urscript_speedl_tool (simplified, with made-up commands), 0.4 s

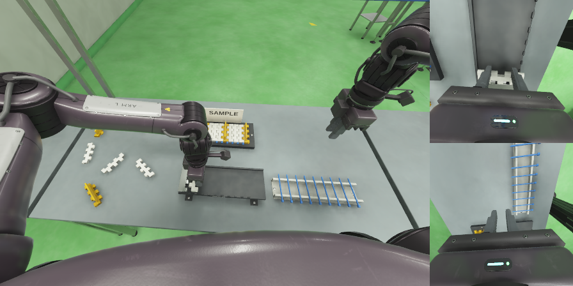R 365 417 327, 0 100 0, -9 0 -100, 19. L -56 582 248, -1 100 -5, -8 -5 -100, 44. Base. Camera 664, 0 83 56, 100 0 0

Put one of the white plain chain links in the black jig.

right: speedl(in_tool([-0.001, 0.000, 0.000, 0.00, 0.00, 0.00]), a=5)
right: rq_move(211)
left: speedl(in_tool([0.001, 0.001, 0.005, -0.01, 0.00, -0.01]), a=5)
left: rq_move(175)
set_base([0.000, 0.000, 0.000])
